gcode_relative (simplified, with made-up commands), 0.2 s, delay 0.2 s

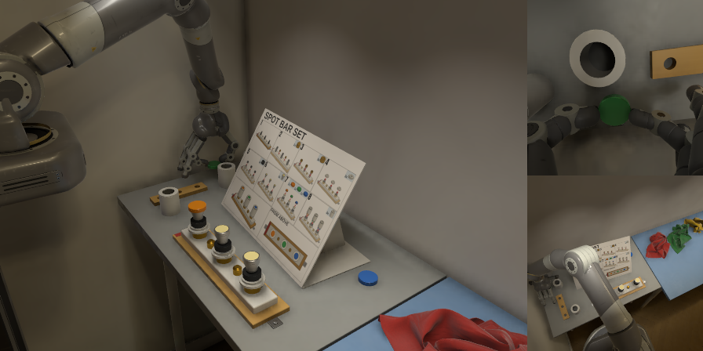R 580 318 49, 0 0 -100, -99 10 0, 34, tips 0 -31 158, 30 100 174, 0 27 160, -30 99 175. Camera 76 -922 664, 43 78 -45, 87 -49 -2

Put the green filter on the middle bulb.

G91 G1 X-20.3 Y-36.8 Z19.5 A-0.2 B-0.2 C-11.3 S19.6
M100 (ring) 0.0 -1.3 -0.4
